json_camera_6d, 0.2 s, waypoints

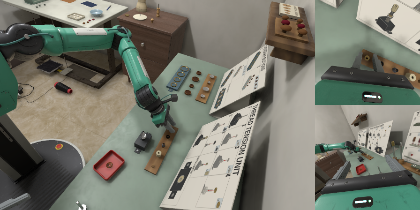R -279 262 396, 80 -33 50, 55 73 -40, 110. L 69 100 831, 54 66 53, -18 70 -69, 31. Camera 695, 8 -69 -72
{"right": {"position": [-0.279, 0.262, 0.396], "rotation": [0.235, -0.599, -0.765, 0.549, 0.732, -0.405], "gripper": 0.110}, "left": {"position": [0.069, 0.100, 0.831], "rotation": [0.824, -0.276, -0.495, -0.179, 0.702, -0.690], "gripper": 0.031}}

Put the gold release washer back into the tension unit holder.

{"right": {"position": [-0.279, 0.262, 0.397], "rotation": [0.234, -0.599, -0.766, 0.549, 0.731, -0.405], "gripper": 0.110}, "left": {"position": [0.069, 0.100, 0.831], "rotation": [0.824, -0.277, -0.495, -0.179, 0.702, -0.690], "gripper": 0.000}}
